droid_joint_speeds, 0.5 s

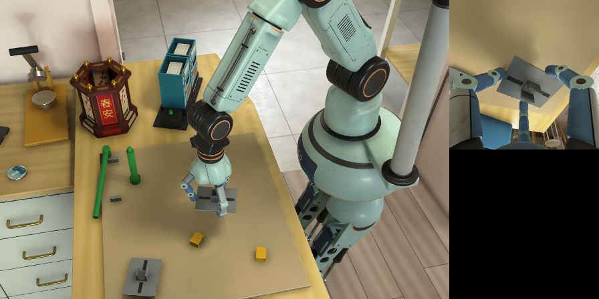R joints -24 25 114 -3 37 -139, 405 182 121, 0 0 -100, -97 24 0, 78, tips 0 -43 146, 42 23 147, -44 24 146. Torso joints 316. Base. Camera 524 940 1046, -14 -70 -70, -98 19 1

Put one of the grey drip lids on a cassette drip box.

[0.62, -0.35, 0.16, 0.09, 0.18, 0.04, 0.55, 0.000, -0.002, 0.001, -0.002, 0.001, -0.002, 0.000, 0.000, 0.000, 0.000, 0.000, 0.000, 0.000]
